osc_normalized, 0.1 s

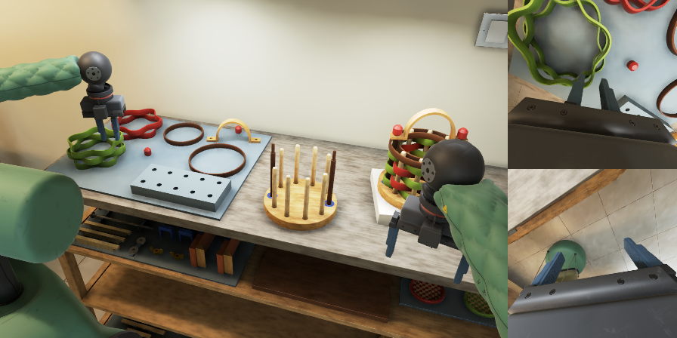R 524 -485 139, 0 0 -100, 0 -100 0, 110. L 600 423 97, 0 0 -100, 57 -82 0, 28. Camera -93 -517 718, 70 44 -57, 53 -85 -1

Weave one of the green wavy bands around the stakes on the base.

[0.000, 0.000, 0.000, 0.000, 0.000, 0.000, -1.00, -0.002, 0.002, -0.035, 0.001, 0.001, 0.014, 0.48]
